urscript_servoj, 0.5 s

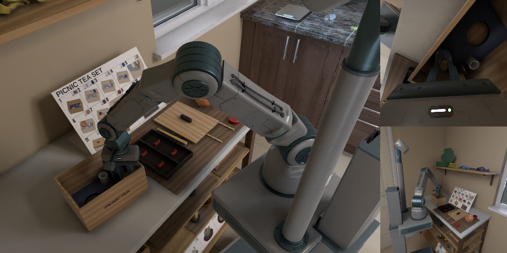R joints -65 41 -25 102 25 42 66, 421 376 91, 0 1 -100, 64 77 1, 23. Torso joints 596. Base. Camera -226 583 892, 59 -44 -68, -62 -78 -3
servoj([-1.1259, 0.7189, -0.4383, 1.7799, 0.4429, 0.7294, 1.1479])
rq_move(202)
set_torso([0.596])
set_base([0.000, 0.000, 0.0000])

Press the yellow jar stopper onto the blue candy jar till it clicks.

servoj([-1.1160, 0.7472, -0.4234, 1.7792, 0.4537, 0.6978, 1.1364])
rq_move(255)
set_base([0.000, 0.000, -0.0001])
